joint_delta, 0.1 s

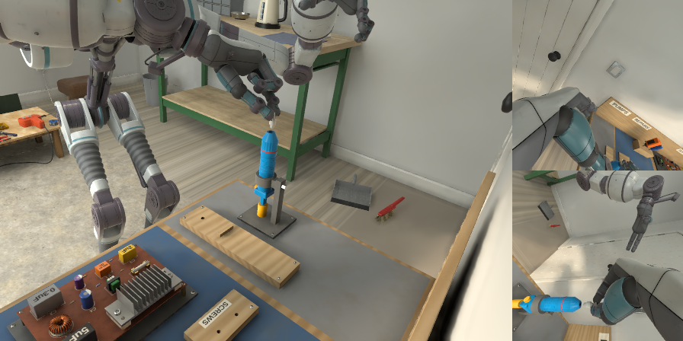R joints 149 43 -107 116 73 -22 -20, 754 49 255, 72 21 -66, -15 98 14, 0, tips 22 48 153, 25 68 154, 9 56 81. L joints 76 61 2 126 77 -81 104, 667 301 401, 36 -84 -40, -83 -48 27, 119, tips 21 14 152, 30 -130 154, 6 -130 154. Torso joints 289. Camera 1217 -395 488, -64 58 -50, 64 77 8

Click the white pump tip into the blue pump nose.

R495501504506474494513500t501503499i500497499m500500500
